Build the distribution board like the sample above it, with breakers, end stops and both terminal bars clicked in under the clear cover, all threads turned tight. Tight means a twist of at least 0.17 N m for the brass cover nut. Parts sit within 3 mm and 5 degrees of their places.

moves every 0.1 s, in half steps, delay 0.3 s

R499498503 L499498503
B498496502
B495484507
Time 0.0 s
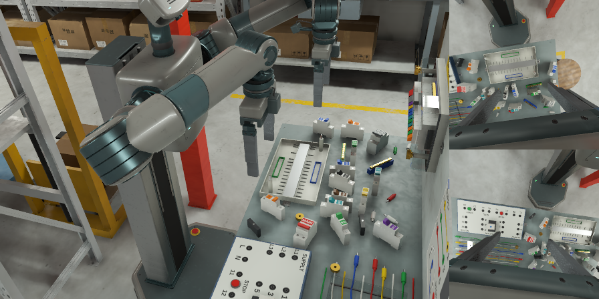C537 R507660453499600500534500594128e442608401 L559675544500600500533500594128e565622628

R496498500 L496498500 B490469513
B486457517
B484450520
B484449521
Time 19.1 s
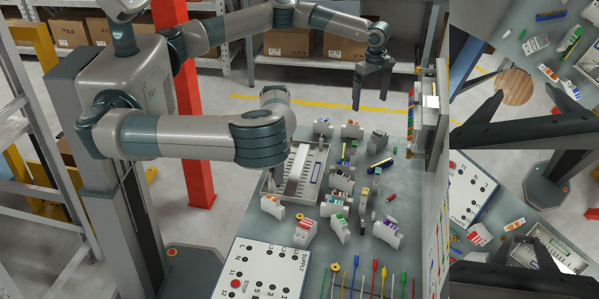C537 R521715501499600500497500600051e508620425 L612718591500600500410500456114e536638630

R554500627501610497500
R553498625501610497500
R553498625501612497500
R555498625501612497500
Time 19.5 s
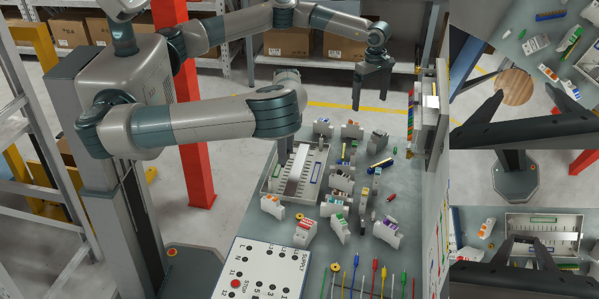C537 R531715523498600499558502581051e515620448 L612718591500600500410500456114e536638630

R555502625501610497500
R554514621501606497500
R548530610499598498500
R537554586499578498500
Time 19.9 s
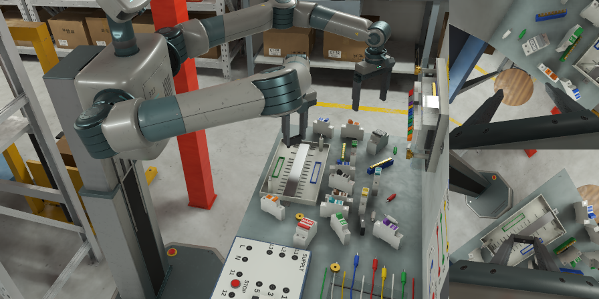C537 R540715545498600500596502529051e517622470 L612718591500600500410500456114e536638629

R525572559501554497500
R513574531501530497500e496570542
R506562511e500568517
R502538499
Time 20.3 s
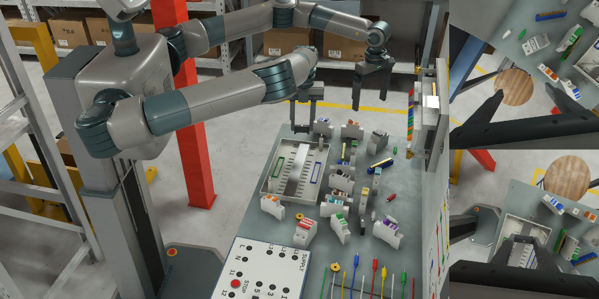C537 R548721563498600499597502476051e515630489 L612718591500600500410500456114e536638629

hold
R497504497
hold
hold
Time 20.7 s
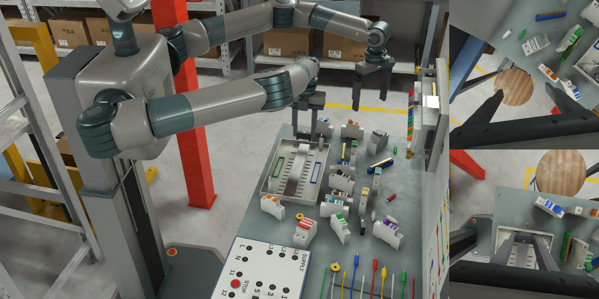C537 R550731566499600500594501467051e515638491 L612718591500600500410500456114e536638629

hold
hold
hold
hold
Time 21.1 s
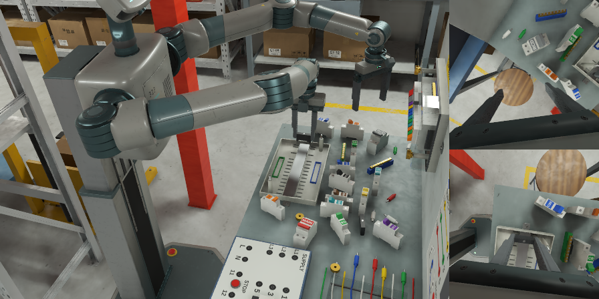C537 R549731565499600500595501467051e515638491 L612718591500600500410500456114e536638629

R497496497
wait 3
R499510496501500497500
R500522494501502496500
R500530494
R499530496
R497528497
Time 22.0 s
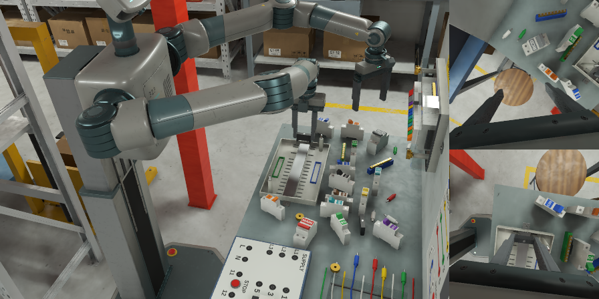C537 R550732565500600500595500467051e516639491 L612718591500600500410500456114e536638629

R497528497
R497526499e498532507
R496528499e498536507
R497530499e498534507
